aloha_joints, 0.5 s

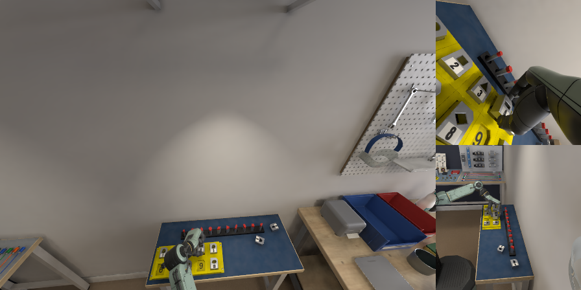R joints -24 -6 108 -35 -74 17, 511 57 38, 1 -42 -91, 100 0 1, 24, tips 20 27 148, 20 85 150, 8 54 76, -13 51 67. Torso joints 788. Base. Head -5 31. Camera 120 -7 921, 85 -7 -52, -8 -100 0
[-0.415, -0.111, 1.878, -0.610, -1.293, 0.296, 0.21, 0.020, 0.027, 0.148, 0.020, 0.085, 0.150, 0.008, 0.054, 0.076, -0.013, 0.051, 0.067, 0.788, 0.000, 0.000, 0.000, -0.079, 0.549]

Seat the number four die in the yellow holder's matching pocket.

[-0.415, -0.105, 1.863, -0.603, -1.298, 0.294, 0.07, 0.022, 0.054, 0.141, 0.023, 0.058, 0.142, 0.008, 0.054, 0.076, -0.013, 0.051, 0.068, 0.788, 0.000, 0.000, 0.000, -0.079, 0.549]
